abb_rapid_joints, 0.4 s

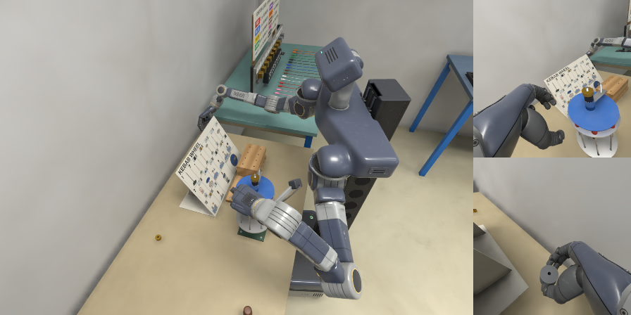R joints 56 63 -56 48 90 -74 -25, 592 -381 838, -10 49 -87, 98 20 1, 31, tips 15 22 124, 24 69 125, 7 68 125, -10 42 56, -22 41 51. L joints 89 71 -40 108 120 -97 -4, 332 290 1090, 0 -42 -91, -79 55 -25, 50, tips 14 -14 124, 24 -79 126, 6 -80 125, -10 -40 66, -21 -39 60. Torso joints 499. Base. Camera 319 757 1753, 7 -71 -71, -100 -6 -4
T_ROB_R: MoveAbsJ [56.1,63.5,-55.6,47.8,90.1,-73.9,-24.5], vmax, fine, tool0;
T_ROB_R: g_MoveTo 31.1;
T_ROB_R: Set_thumb [14.9,22.5,124.3];
T_ROB_R: Set_index [23.9,68.8,125.1];
T_ROB_R: Set_middle [6.6,68.3,125.2];
T_ROB_R: Set_ring [-10.3,42.1,56.0];
T_ROB_R: Set_little [-21.7,41.3,50.7];
T_ROB_L: MoveAbsJ [89.5,70.8,-40.0,108.2,120.2,-96.8,-3.9], vmax, fine, tool0;
T_ROB_L: g_MoveTo 50.3;
T_ROB_L: Set_thumb [14.4,-14.2,124.3];
T_ROB_L: Set_index [23.8,-79.5,125.5];
T_ROB_L: Set_middle [6.0,-79.5,125.1];
T_ROB_L: Set_ring [-10.0,-40.3,65.9];
T_ROB_L: Set_little [-21.4,-38.8,59.7];
Set_torso [499.5];
Set_base [0.0,0.0,0.0];

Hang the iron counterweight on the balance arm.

T_ROB_R: MoveAbsJ [68.0,65.1,-55.5,71.2,92.0,-84.2,-11.0], vmax, fine, tool0;
T_ROB_R: g_MoveTo 16.3;
T_ROB_R: Set_thumb [16.0,36.6,121.3];
T_ROB_R: Set_index [22.9,61.3,123.3];
T_ROB_R: Set_middle [6.3,61.3,123.3];
T_ROB_R: Set_ring [-10.5,42.4,55.9];
T_ROB_R: Set_little [-20.9,40.4,51.2];
T_ROB_L: MoveAbsJ [89.5,70.8,-40.1,108.2,120.1,-96.7,-4.0], vmax, fine, tool0;
T_ROB_L: g_MoveTo 50.1;
T_ROB_L: Set_thumb [14.5,-14.2,124.3];
T_ROB_L: Set_index [23.5,-79.9,125.5];
T_ROB_L: Set_ring [-10.1,-40.4,66.0];
T_ROB_L: Set_little [-20.8,-39.1,59.0];
Set_base [0.1,0.0,0.0];
